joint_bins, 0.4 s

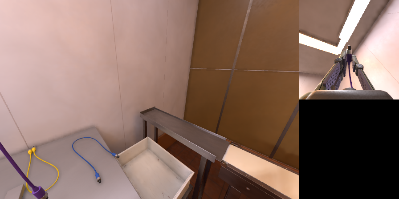R joints -66 116 19 96 13 -50 -5, 447 146 1729, 17 23 96, 98 -16 -14, 13. Torso joints 582. Base. Head -22 19. Camera 243 -36 1353, 87 -36 -33, -38 -92 0

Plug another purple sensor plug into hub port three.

128 128 128 128 128 128 128 1 128 91 155 174 128 128
